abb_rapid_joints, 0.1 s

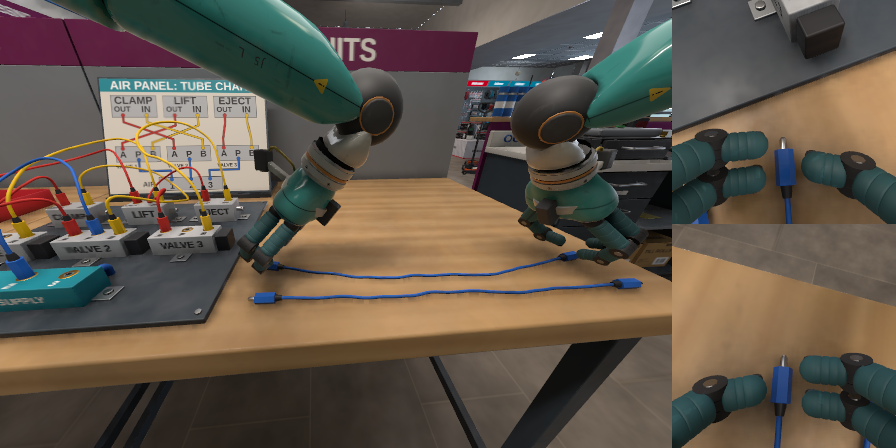R joints 94 61 -103 97 -113 86 38, 501 -373 872, 12 -58 -80, -92 -37 13, 19, tips 0 -19 130, 12 17 130, -12 18 130. L joints 101 23 -99 79 -96 98 57, 478 104 874, 7 58 -81, 95 -29 -13, 19, tips 0 19 129, 12 -17 131, -12 -18 131. Torso joints 474. Base. Head 0 26. Camera 200 0 1058, 90 0 -43, 0 -100 0
T_ROB_R: MoveAbsJ [93.9,61.0,-103.2,97.3,-112.8,86.4,38.0], vmax, fine, tool0;
T_ROB_R: g_MoveTo 19.3;
T_ROB_R: Set_thumb [0.0,-18.9,129.5];
T_ROB_R: Set_index [11.5,17.1,130.1];
T_ROB_R: Set_middle [-11.5,17.8,130.3];
T_ROB_L: MoveAbsJ [101.0,22.9,-99.1,78.7,-95.6,98.4,57.0], vmax, fine, tool0;
T_ROB_L: g_MoveTo 19.4;
T_ROB_L: Set_thumb [0.0,18.9,129.3];
T_ROB_L: Set_index [11.5,-17.3,130.5];
T_ROB_L: Set_middle [-11.5,-17.9,130.6];
Set_torso [474.4];
Set_base [0.0,0.0,0.0];
Set_head [0.1,25.8];

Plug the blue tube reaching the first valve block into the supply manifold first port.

T_ROB_R: Set_thumb [0.0,-19.1,128.8];
T_ROB_R: Set_index [11.5,17.4,130.3];
T_ROB_R: Set_middle [-11.5,18.1,130.4];
T_ROB_L: MoveAbsJ [101.1,22.9,-99.2,79.1,-95.9,98.2,56.7], vmax, fine, tool0;
T_ROB_L: Set_thumb [0.0,19.7,129.3];
T_ROB_L: Set_index [11.5,-17.0,130.3];
T_ROB_L: Set_middle [-11.5,-18.2,130.7];
Set_base [0.2,-0.1,0.0];
